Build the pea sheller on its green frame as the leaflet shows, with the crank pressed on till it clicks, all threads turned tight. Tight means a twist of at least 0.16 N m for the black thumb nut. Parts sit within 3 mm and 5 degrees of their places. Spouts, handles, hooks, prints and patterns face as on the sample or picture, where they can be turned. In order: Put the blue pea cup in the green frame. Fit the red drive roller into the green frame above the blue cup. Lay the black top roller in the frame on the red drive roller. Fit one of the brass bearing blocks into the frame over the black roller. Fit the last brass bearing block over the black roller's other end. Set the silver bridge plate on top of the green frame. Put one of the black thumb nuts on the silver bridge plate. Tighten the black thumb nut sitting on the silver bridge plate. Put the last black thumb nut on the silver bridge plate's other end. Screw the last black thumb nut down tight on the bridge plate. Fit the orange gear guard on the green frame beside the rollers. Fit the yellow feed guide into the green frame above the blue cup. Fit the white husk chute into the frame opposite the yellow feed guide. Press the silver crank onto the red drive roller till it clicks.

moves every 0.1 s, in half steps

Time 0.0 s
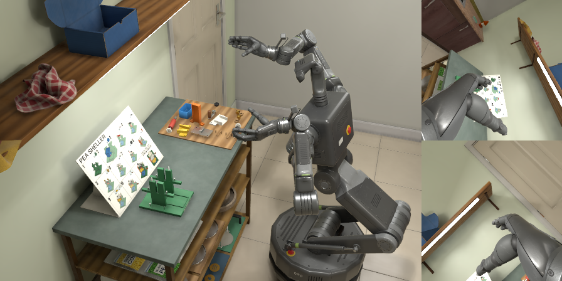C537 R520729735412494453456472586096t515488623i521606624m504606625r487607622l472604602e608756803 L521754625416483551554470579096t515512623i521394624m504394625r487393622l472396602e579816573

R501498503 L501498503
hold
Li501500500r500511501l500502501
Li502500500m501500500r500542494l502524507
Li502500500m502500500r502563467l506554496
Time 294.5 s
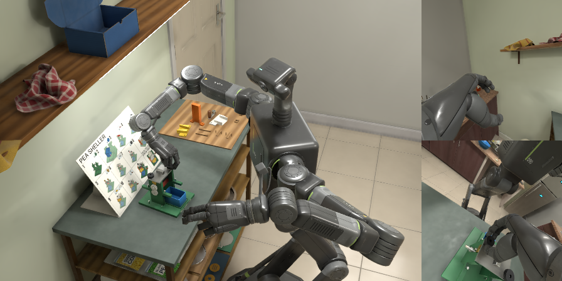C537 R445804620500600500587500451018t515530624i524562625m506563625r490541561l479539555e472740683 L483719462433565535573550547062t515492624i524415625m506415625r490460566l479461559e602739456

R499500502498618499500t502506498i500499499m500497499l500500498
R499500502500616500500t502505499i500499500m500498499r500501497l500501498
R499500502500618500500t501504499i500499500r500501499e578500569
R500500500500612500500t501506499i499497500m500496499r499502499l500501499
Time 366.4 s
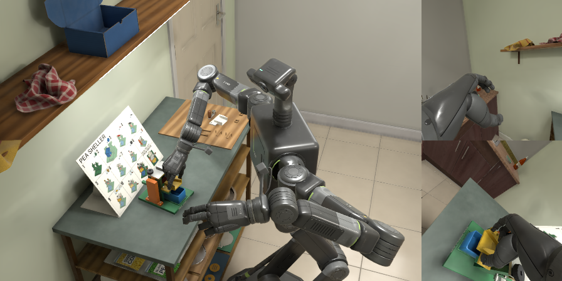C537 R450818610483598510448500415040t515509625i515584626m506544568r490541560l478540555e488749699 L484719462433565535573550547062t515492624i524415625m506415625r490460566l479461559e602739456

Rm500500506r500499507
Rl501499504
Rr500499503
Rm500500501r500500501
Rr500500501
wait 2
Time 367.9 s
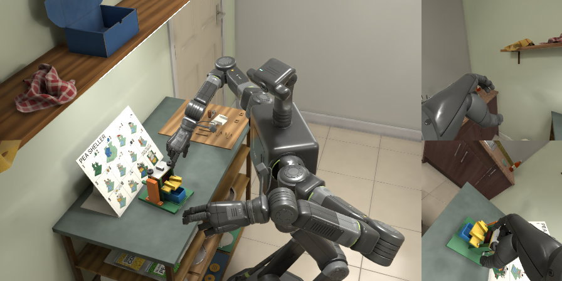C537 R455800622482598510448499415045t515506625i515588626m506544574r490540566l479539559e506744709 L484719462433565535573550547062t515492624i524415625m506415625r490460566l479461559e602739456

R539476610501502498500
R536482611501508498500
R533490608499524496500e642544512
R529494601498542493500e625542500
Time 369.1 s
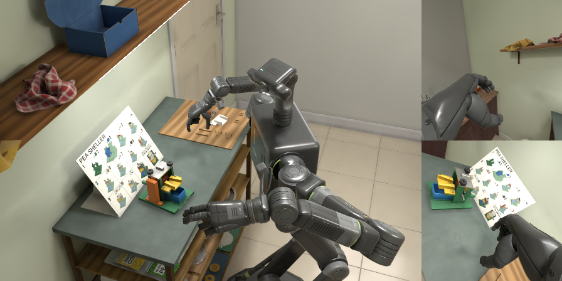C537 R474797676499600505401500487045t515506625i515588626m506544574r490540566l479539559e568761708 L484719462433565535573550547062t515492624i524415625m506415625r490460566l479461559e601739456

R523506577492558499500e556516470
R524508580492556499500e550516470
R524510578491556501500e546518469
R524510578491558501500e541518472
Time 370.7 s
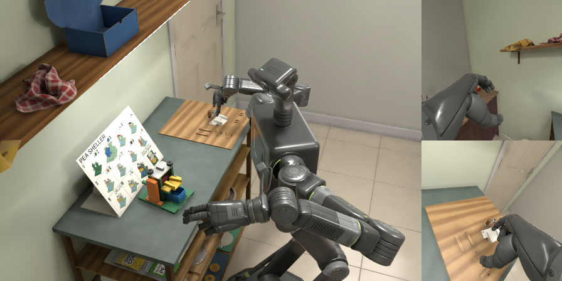C537 R494809732478598498487499599045t515506625i515588626m506544574r490540566l479539559e585770696 L484719462433565535573550547062t515492624i524415625m506415625r490460566l479461559e601739456

R516522554501558509500e487486515
R515524549501558509500e483500513
R514524547502558511500
R513524544502558511500
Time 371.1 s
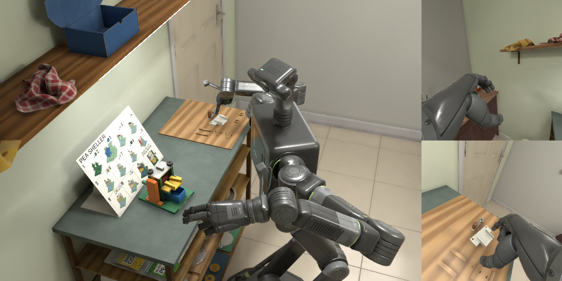C537 R497813741473596507521499598045t515506625i515588626m506544574r490540566l479539559e581769699 L484719462433565535573550547062t515492624i524415625m506415625r490460566l479461559e601739456

R513530544503556509500
R512536546504554508500
R511548548504540506500
R509552543503520503500e485522499
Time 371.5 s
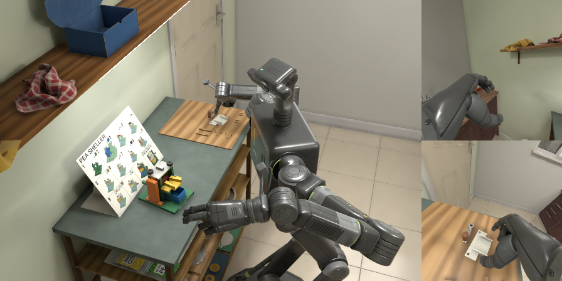C537 R499820751472594519553499584045t515506625i515588626m506544574r490540566l479539559e575774701 L484719462433565535573550547062t515492624i524415625m506415625r490460566l479461559e601739456

R506548532
R501534515
R499518504501500498500
hold
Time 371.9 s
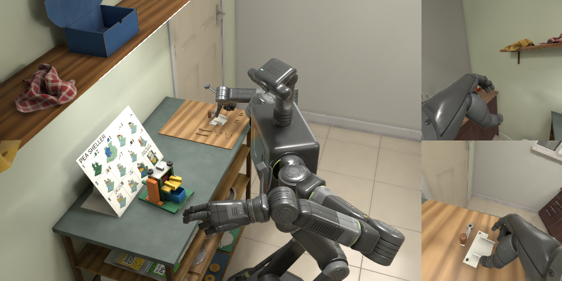C537 R500828755472594520556499583045t515506625i515588626m506544574r490540566l479539559e574776701 L484719462433565535573550547062t515492624i524415625m506415625r490460566l479461559e601739456

hold
hold
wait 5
R494510498499500502500
R492520499
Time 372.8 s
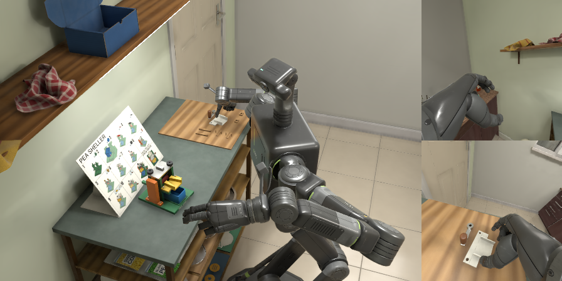C537 R500828755473594520556499583045t515506625i515588626m506544574r490540566l479539559e574776701 L484719462433565535573550547062t515492624i524415625m506415625r490460566l479461559e601739456

R489532501
R491536501
R493536502
R496528501t500502500
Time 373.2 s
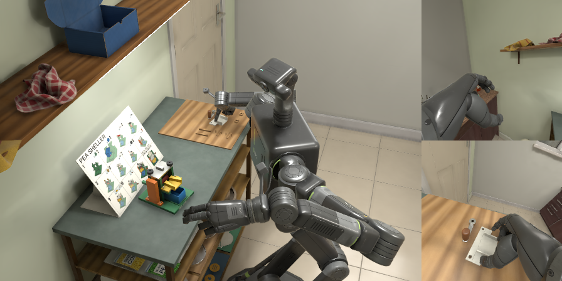C537 R499834755472594520556499583045t515506625i515588626m506544574r490540566l479539559e572778701 L484719462433565535573550547062t515492624i524415625m506415625r490460566l479461559e601739456

R496520501
R497514501t500507500i500495500m500500499r500500499l500500499
R497508501t500501500i500498500m500500501r499500500l500500501
Rt500504500i500497500m500499500r500500499l500501500
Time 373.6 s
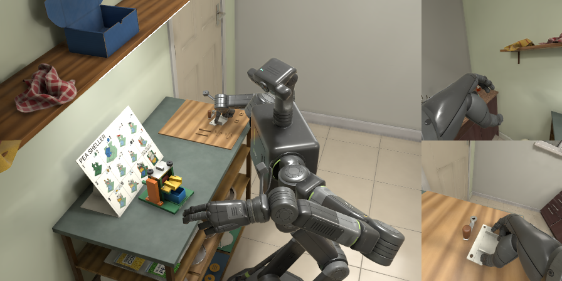C537 R498839756472594520556499583040t515510625i515585626m506544574r490540566l479539559e571779701 L484719462433565535573550547062t515492624i524415625m506415625r490460566l479461559e601739456

Rt500498500i500501500m500500501r500500501l500500501
Rt500503500i500497500
Rt500504500
Rt500504500
Rt500504500i500497500
Rt500503500i500496500
Rt500503500
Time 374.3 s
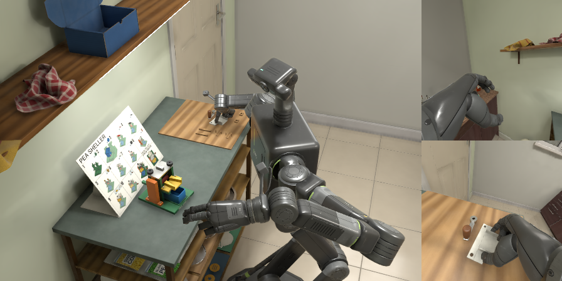C537 R498839756472594520556500583034t515514625i515582626m506544575r490540566l478539560e571779701 L484719462433565535573550547062t515492624i524415625m506415625r490460566l479461559e601739456

Rt499500500i500499500
Rt500505499i501494499m500500499r500500499l500500499
Rt500511499i501489499m500500497r500500497l501500497
Rt500515498i501486498
Rm500500497r500500497l501501497
Rt500516498i501485498m500500497r500500497l501501497
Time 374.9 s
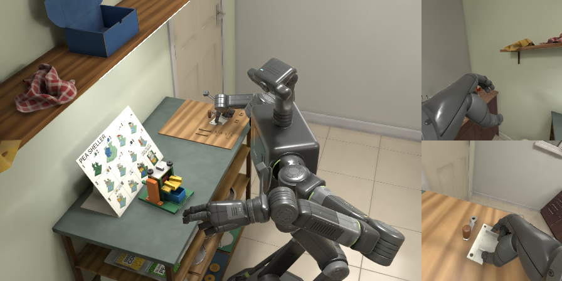C537 R498839756472594520556500583031t515515624i515579625m506544571r490540563l479539557e571779701 L484719462433565535573550547062t515492624i524415625m506415625r490460566l479461559e601739456

Rm500500497r500500497
Ri502485498m500500497r500500497l500500498
Rt501515498m500500497r500500497l500500498
R498498499
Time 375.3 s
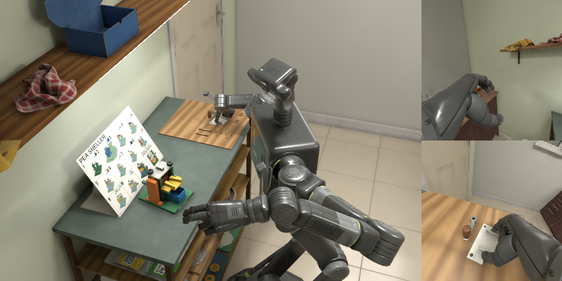C537 R498839756472594520556500583031t515515624i515579625m506544567r490540559l479540554e571779701 L484719462433565535573550547062t515492624i524415625m506415625r490460566l479461559e601739456

R498488499m500500497r500501497l500501498
R499472497
R496448492m500500497l500501498
R494430485500496500500
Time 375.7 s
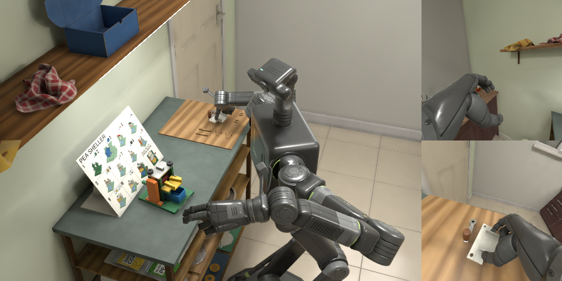C537 R498832755472594520556499583031t515515624i515579625m506544564r490541557l478541551e572778701 L484719462433565535573550547062t515492624i524415625m506415625r490460566l479461559e601739456

R489426471500482500500m500501498r499501499l500501499e528482493
R486432459500464500500e540474488
R480446453500450500500e547454491
R475458454500444500500r500502499e544444494
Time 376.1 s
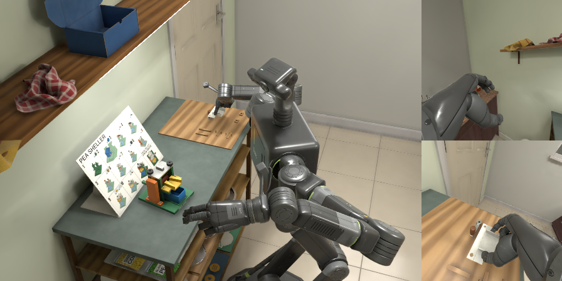C537 R495820747468594512533499594032t515515624i515579625m506545562r490542556l478542551e578772700 L484719462433565535573550547062t515492624i524415625m506415625r490460566l479461559e601739456

R468466451500442500500
R465470448498442499500
R462472445498442499500
R458472442500442500500
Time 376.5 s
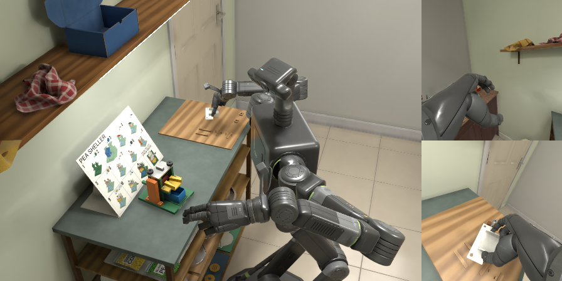C537 R488814736466594498494500600032t515515624i515579625m506545562r490543555l478542551e583764699 L484719462433565535573550547062t515492624i524415625m506415625r490460566l479461559e601739456

R456474437500442500500
R453476433500442500500e506476502
R448478428498442499500e497478508
R447478425497442501500
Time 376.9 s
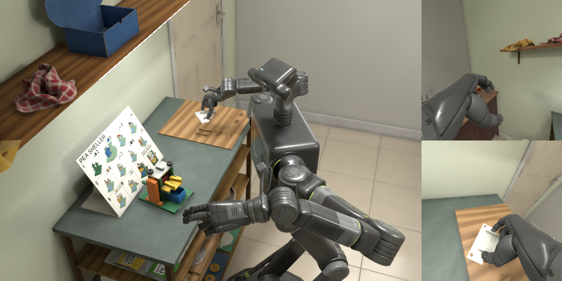C537 R479809722470594485456500590032t515515624i515579625m506545562r490543555l478542551e583758700 L484719462433565535573550547062t515492624i524415625m506415625r490460566l479461559e601739456

R446480423498442499500
R442482421498442499500
R437484418498442499500e457478528
R433486416500444500500e446484530
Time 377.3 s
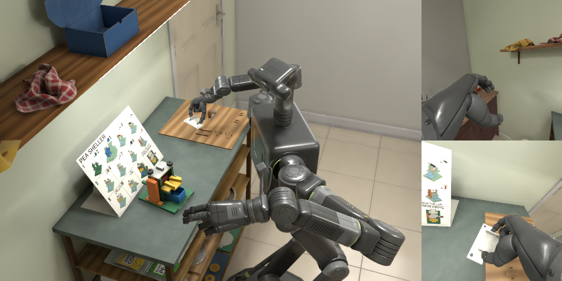C537 R469806706478594474425501566032t515515624i515579625m506545562r490543555l478542551e577753705 L484719462433565535573550547062t515492624i524415625m506415625r490460566l479461559e601739456

R428488414500442500500e430488533
R424490413498442499500e421488535
R419490416498444499500e409494533
R414492416500444500500
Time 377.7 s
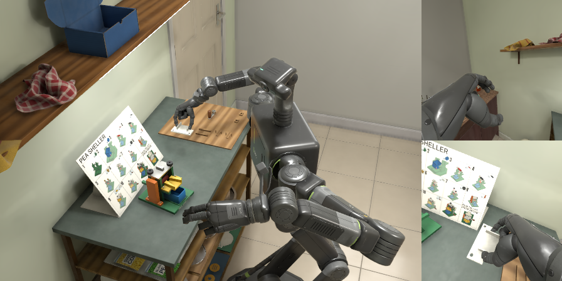C537 R454804689490594468406502533032t515515624i515579625m506545562r490543555l478542551e561750712 L484719462433565535573550547062t515492624i524415625m506415625r490460566l479461559e601739456

R410494417500446500500
R407496418499446502500
R409498421497448501500
R409500421500448500500
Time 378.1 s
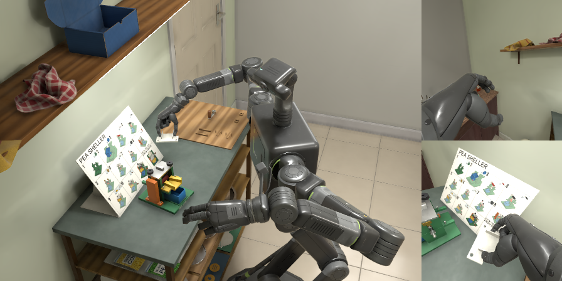C537 R437804673503594465400502497032t515515624i515579625m506545562r490543555l478542551e536749716 L484719462433565535573550547062t515492624i524415625m506415625r490460566l479461559e601739456

R409500419500448500500
R410502417500446500500
R416504417500444500500
R424508418500442500500e371490450
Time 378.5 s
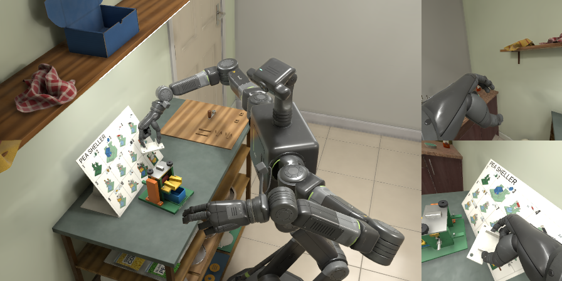C537 R420805658516594469408502460032t515515624i515579625m506545562r490543555l478542551e509747711 L484719462433565535573550547062t515492624i524415625m506415625r490460566l479461559e601739456

R437508418500442500500
R447510419499442502500t502515498i501485498
R465512423499444502500
R478514427499444502500
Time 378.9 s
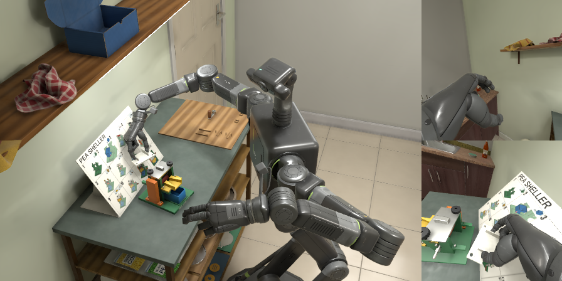C537 R411807642526594477431502428032t516515625i515579625m506545562r490543555l478542551e487748698 L483719462433565535573550547062t515492624i524415625m506415625r490460566l479461559e602739456

R501518433500450500500
R521522437500460500500
R535526453500476500500
R535524465
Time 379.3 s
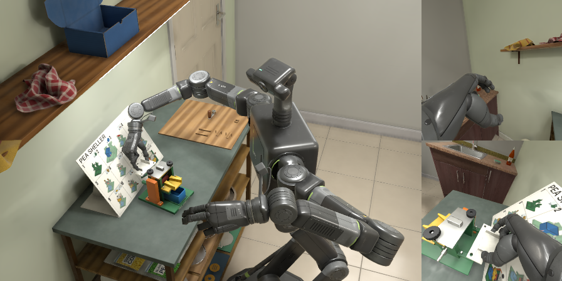C537 R415811631531594484450502413032t516515625i515579625m506545562r490543555l478542551e479751691 L483719462433565535573550547062t515492624i524415625m506415625r490460566l479461559e602739456

R527522482e504500506
R516516491
R506508496
hold
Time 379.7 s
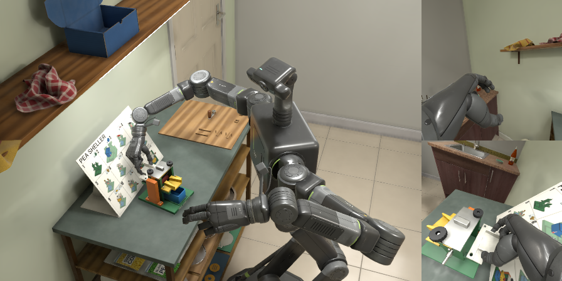C537 R418814629531594484450502414032t516515625i515579625m506545562r490543555l478542551e480751692 L484719462433565535573550547062t515492624i524415625m506415625r490460566l479461559e602739456

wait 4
R499500502
hold
hold
hold
R504500501499498502500
R508500501501498504500t500515498
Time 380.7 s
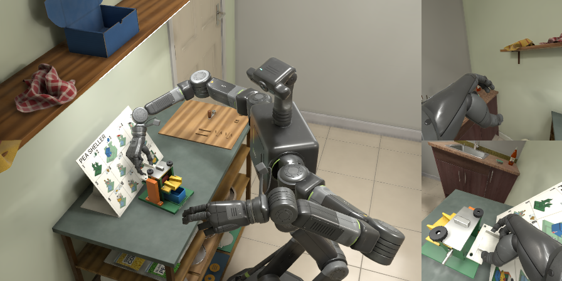C537 R419815629530594484450501413032t516515625i515579625m506545562r490543555l478542551e480751692 L483719462433565535573550547062t515492624i524415625m506415625r490460566l479461559e602739456

R509498499501498504500
R508494496
R506494496499500502500
hold
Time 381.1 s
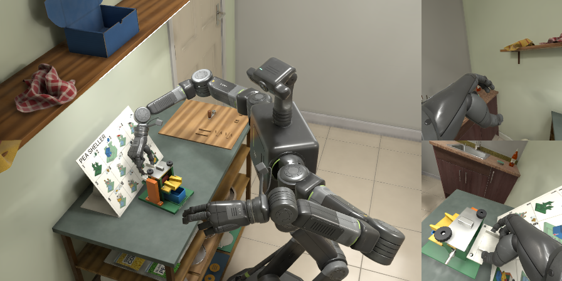C537 R420814628528595484451501413032t516515625i515579625m506545562r490543555l478542551e482751694 L484719462433565535573550547062t515492624i524415625m506415625r490460566l479461559e602739456

R500502500
R500506500
R500508500
R499508502
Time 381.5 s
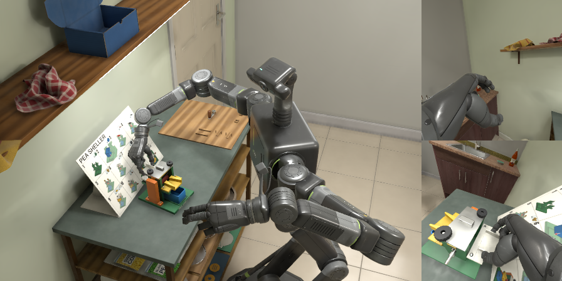C537 R420815628528595484450500413032t516515625i515579625m506545562r490543555l478542551e482751694 L484719462433565535573550547062t515492624i524415625m506415625r490460566l479461559e602739456

R499506502
R500506500
R500504500
hold
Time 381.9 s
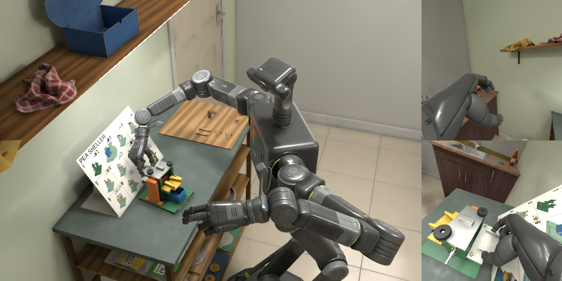C537 R420816628528595484450500413032t516516625i515579625m506545562r490543555l478542551e482752694 L484719462433565535573550547062t515492624i524415625m506415625r490460566l479461559e602739456

hold
R497504501502500501500
R498508499504500501500
R498512499
R500510500502500501500t500512499i501489499
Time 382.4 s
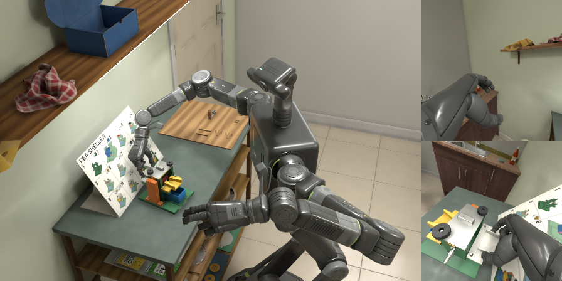C537 R420818628528595486450502413032t516516625i515579625m506545562r490543555l478542551e481752693 L484719462433565535573550547062t515492624i524415625m506415625r490460566l479461559e602739456

Rt500504500i500496500
R500502500502500501500t500499500i500501500
Rt500499500i500501500
Rt500498500i500502500
